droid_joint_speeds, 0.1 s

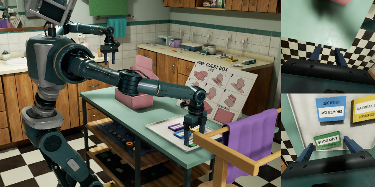R joints 73 74 -87 62 -87 75 -114, 430 -606 30, 1 1 -100, 98 19 1, 99. L joints 117 49 -116 93 -73 85 -51, 488 276 197, -1 0 -100, -100 2 1, 44. Torso joints 415. Base. Camera -438 -1459 641, 53 78 -32, 83 -56 0

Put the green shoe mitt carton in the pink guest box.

[-0.04, -0.02, -0.01, -0.04, 0.02, -0.05, -0.02, 0.34, 0.00, 0.00, 0.00, 0.00, 0.00, 0.00, 0.00, 0.60, 0.000, 0.000, 0.000, 0.00]
